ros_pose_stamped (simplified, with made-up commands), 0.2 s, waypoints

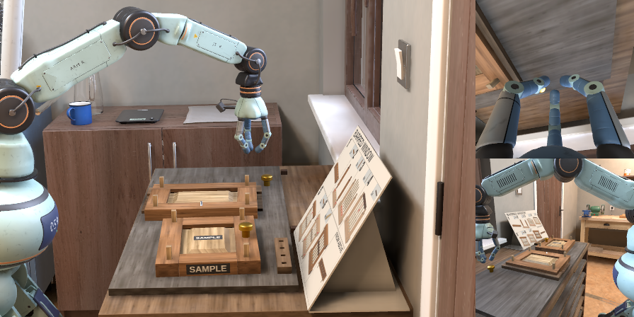R 569 300 116, 0 0 -100, 73 69 0, 20, tips 0 -18 147, 16 9 147, -15 9 147. Base. Camera 540 -1884 672, 0 97 -26, 100 0 -2
pose: {position: {x: 0.5692, y: 0.3003, z: 0.1156}, orientation: {x: 0.396, y: 0.918, z: 0.002, w: 0.000}}
gripper: {position: 0.0196}
thumb: {thumb_x: 0.0000, thumb_y: -0.0179, thumb_z: 0.1467}
index: {index_x: 0.0157, index_y: 0.0091, index_z: 0.1468}
middle: {middle_x: -0.0151, middle_y: 0.0086, middle_z: 0.1467}
base: {forward: 0.0000, left: 0.0000, turn_left: 0.000}

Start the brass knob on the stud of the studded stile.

pose: {position: {x: 0.5693, y: 0.2989, z: 0.1158}, orientation: {x: 0.396, y: 0.918, z: 0.003, w: 0.000}}
gripper: {position: 0.0193}
thumb: {thumb_x: 0.0000, thumb_y: -0.0183, thumb_z: 0.1469}
index: {index_x: 0.0157, index_y: 0.0093, index_z: 0.1469}
middle: {middle_x: -0.0150, middle_y: 0.0086, middle_z: 0.1467}
base: {forward: -0.0001, left: 0.0043, turn_left: 0.000}
